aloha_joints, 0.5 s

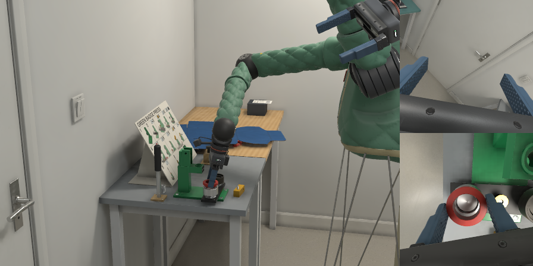R joints 78 28 -108 115 -125 71 81, 632 23 83, 23 6 -97, 25 -97 0, 57. L joints 154 9 72 128 90 96 -104, 219 763 703, 88 24 -40, 41 -82 41, 110. Torso joints 806. Base. Camera 235 1937 842, 21 -94 -28, -98 -22 -1
[2.695, 0.160, 1.252, 2.234, 1.574, 1.671, -1.811, 1.00, 1.367, 0.490, -1.888, 2.002, -2.177, 1.237, 1.414, 0.52, 0.806, 0.000, 0.000, 0.000]

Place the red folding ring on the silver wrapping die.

[2.695, 0.160, 1.253, 2.234, 1.574, 1.671, -1.811, 1.00, 1.357, 0.491, -1.887, 1.995, -2.184, 1.228, 1.419, 0.43, 0.806, 0.000, 0.000, 0.000]
